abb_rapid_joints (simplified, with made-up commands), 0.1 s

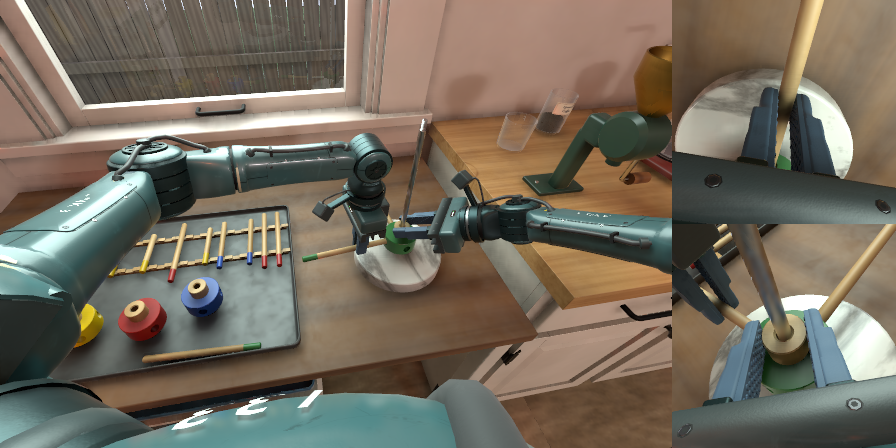R joints 86 13 -127 60 16 35 -111, 570 59 103, 10 88 -47, 99 -11 0, 30. L joints 72 28 -84 81 74 -86 1, 513 133 76, 0 1 -100, 79 61 1, 11. Torso joints 425. Base. Head 21 45. Camera 103 29 555, 66 25 -71, 36 -93 0
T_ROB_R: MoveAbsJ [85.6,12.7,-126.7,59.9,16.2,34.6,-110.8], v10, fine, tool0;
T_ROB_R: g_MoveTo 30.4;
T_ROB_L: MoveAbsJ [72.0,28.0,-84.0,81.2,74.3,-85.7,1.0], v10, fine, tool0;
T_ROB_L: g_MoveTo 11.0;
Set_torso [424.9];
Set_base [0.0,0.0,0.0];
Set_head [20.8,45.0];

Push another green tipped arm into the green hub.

T_ROB_R: MoveAbsJ [84.5,11.1,-127.1,58.2,16.0,35.7,-110.4], v150, fine, tool0;
T_ROB_R: g_MoveTo 20.3;
T_ROB_L: MoveAbsJ [72.0,26.8,-83.3,80.1,74.3,-84.2,0.4], v150, fine, tool0;
T_ROB_L: g_MoveTo 0.0;
Set_head [20.7,45.0];
